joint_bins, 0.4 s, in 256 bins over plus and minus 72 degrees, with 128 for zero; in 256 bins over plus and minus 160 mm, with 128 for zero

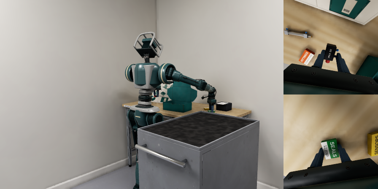R joints 62 39 -73 54 73 -76 -124, 563 -358 21, 0 0 -100, 67 74 0, 44. L joints 79 48 -89 71 -95 81 -152, 545 347 115, 0 0 -100, 9 -100 0, 36. Torso joints 494. Base. Camera -1516 -1424 533, 71 69 -14, 70 -72 -3

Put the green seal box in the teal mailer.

138 136 127 142 132 117 134 79 128 128 128 128 128 128 128 61 128 128 128 128
